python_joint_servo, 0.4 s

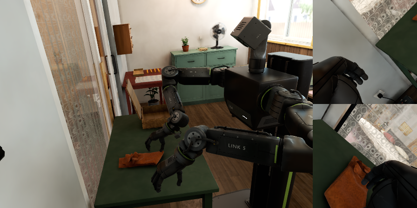R joints 98 23 -120 113 37 -80 119, 525 -64 62, 19 -4 -98, 96 -21 20, 46, tips 13 10 105, 18 68 105, 4 69 105, -10 69 102, -23 71 92. L joints 102 68 -102 112 71 -56 39, 535 274 161, 0 -1 -100, -98 21 0, 50, tips 12 -8 104, 18 -71 106, 3 -70 105, -11 -71 102, -23 -73 92. Torso joints 650. Base. Camera 629 774 655, -15 -91 -38, -98 19 -9
right.servo_j([1.705, 0.400, -2.100, 1.979, 0.652, -1.396, 2.069])
right.gripper.move(0.046)
right.move_thumb(0.013, 0.010, 0.105)
right.move_index(0.018, 0.068, 0.105)
right.move_middle(0.004, 0.069, 0.105)
right.move_ring(-0.010, 0.069, 0.102)
right.move_little(-0.023, 0.071, 0.092)
left.servo_j([1.773, 1.194, -1.785, 1.960, 1.242, -0.976, 0.678])
left.gripper.move(0.050)
left.move_thumb(0.012, -0.008, 0.104)
left.move_index(0.018, -0.071, 0.106)
left.move_middle(0.003, -0.070, 0.105)
left.move_ring(-0.011, -0.071, 0.102)
left.move_little(-0.023, -0.073, 0.092)
torso.move(0.650)
base.move(0.000, 0.000, 0.000)

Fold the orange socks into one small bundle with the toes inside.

right.servo_j([1.704, 0.334, -2.237, 1.965, 0.597, -1.336, 2.199])
right.gripper.move(0.045)
right.move_ring(-0.011, 0.069, 0.102)
left.move_index(0.018, -0.071, 0.105)
left.move_ring(-0.010, -0.071, 0.102)
